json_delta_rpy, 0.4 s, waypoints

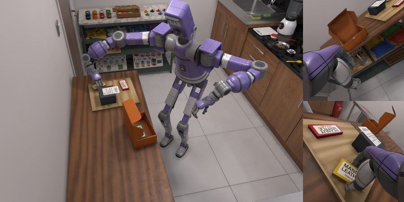R 474 -473 868, 0 0 -100, 18 98 0, 51, tips 16 12 124, 21 78 125, 4 78 125, -13 78 122. L 368 330 993, 0 0 -100, -77 64 0, 40, tips 15 -19 124, 21 -74 126, 4 -75 126, -13 -75 122. Base. Camera 1377 713 2030, -59 -44 -67, -61 79 2

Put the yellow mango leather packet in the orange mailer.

{"right": {"position": {"x": -0.1, "y": 0.0, "z": 23.1}, "grip": 0.38, "thumb": {"thumb_x": 0.0, "thumb_y": 13.7, "thumb_z": -0.9}, "index": {"index_x": -0.6, "index_y": -8.5, "index_z": -0.4}, "middle": {"middle_x": 0.1, "middle_y": -5.1, "middle_z": -0.8}, "ring": {"ring_x": 0.0, "ring_y": -3.0, "ring_z": -1.0}}, "left": {"thumb": {"thumb_x": 0.1, "thumb_y": -0.1, "thumb_z": 0.0}, "index": {"index_x": 0.0, "index_y": 0.1, "index_z": 0.0}, "middle": {"middle_x": 0.0, "middle_y": -0.4, "middle_z": 0.0}}, "base": {"forward": 0.0, "left": 0.1, "turn_left": 0.0}}
